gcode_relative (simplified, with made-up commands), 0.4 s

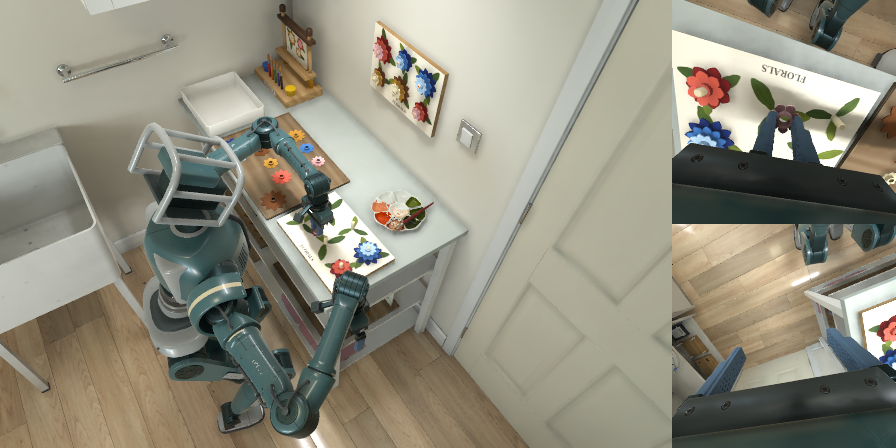R 331 -338 183, 0 1 -100, -1 100 1, 110. L 396 55 103, -1 0 -100, -23 97 1, 21. Base. Camera 56 -840 1335, 26 57 -78, 92 -39 2

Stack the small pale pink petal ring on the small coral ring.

T2 G91 G1 X20.1 Y-73.9 Z-0.6 A-0.2 B-0.3 C1.2 S15.9
